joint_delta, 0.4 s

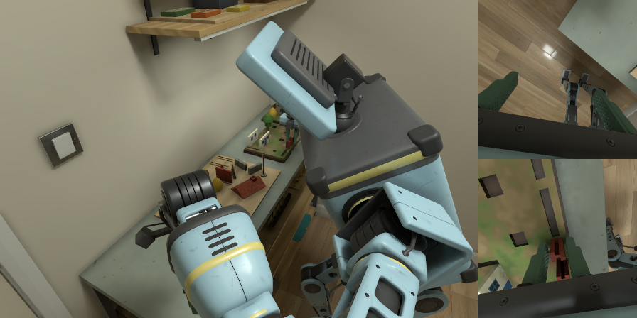R joints 118 130 -100 127 -96 81 -69, 177 -572 48, 0 0 -100, -91 42 0, 27. L joints 145 64 -94 120 110 -102 58, 408 301 244, -1 0 -100, 0 -100 0, 110. Torso joints 378. Base. Camera 290 624 741, 10 -82 -56, -100 -9 -4

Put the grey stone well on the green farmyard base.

R506504558511534553504500 L499500500500500500500500 B500500500
